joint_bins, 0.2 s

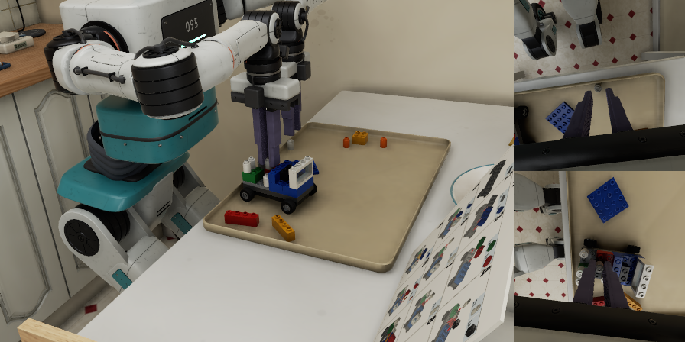R joints 95 29 -89 122 -84 91 14, 336 -74 833, 0 0 -100, 98 -20 0, 14. L joints 99 43 -98 135 94 -84 -93, 304 141 809, 0 0 -100, 7 100 0, 25. Torso joints 237. Base. Camera 744 -976 1310, -39 80 -45, 91 40 -7

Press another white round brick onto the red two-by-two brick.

128 128 128 128 128 128 128 1 122 127 123 127 118 132 128 51 128 128 128 128
